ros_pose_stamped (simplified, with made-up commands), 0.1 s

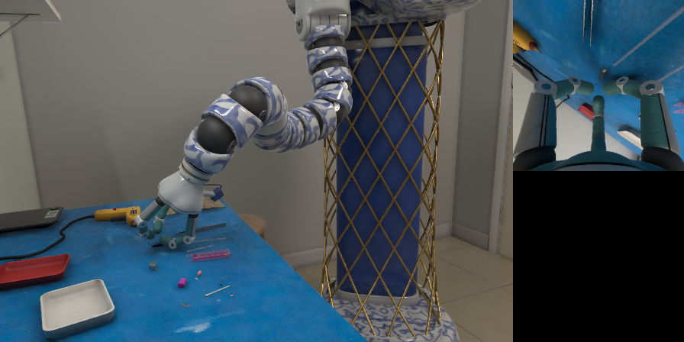R 773 -472 22, 1 -58 -81, 86 42 -29, 16, tips 0 -16 133, 14 9 133, -14 8 132. Camera 1402 -108 290, -95 -24 -20, -23 97 -4
pose: {position: {x: 0.7727, y: -0.4724, z: 0.0223}, orientation: {x: 0.472, y: 0.827, z: -0.263, w: 0.155}}
gripper: {position: 0.0158}
thumb: {thumb_x: 0.0000, thumb_y: -0.0161, thumb_z: 0.1325}
index: {index_x: 0.0136, index_y: 0.0085, index_z: 0.1327}
middle: {middle_x: -0.0135, middle_y: 0.0076, middle_z: 0.1323}

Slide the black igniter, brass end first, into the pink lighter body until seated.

pose: {position: {x: 0.7727, y: -0.4734, z: 0.0239}, orientation: {x: 0.479, y: 0.826, z: -0.254, w: 0.155}}
gripper: {position: 0.0160}
thumb: {thumb_x: 0.0000, thumb_y: -0.0157, thumb_z: 0.1326}
index: {index_x: 0.0135, index_y: 0.0088, index_z: 0.1328}
middle: {middle_x: -0.0138, middle_y: 0.0076, middle_z: 0.1325}
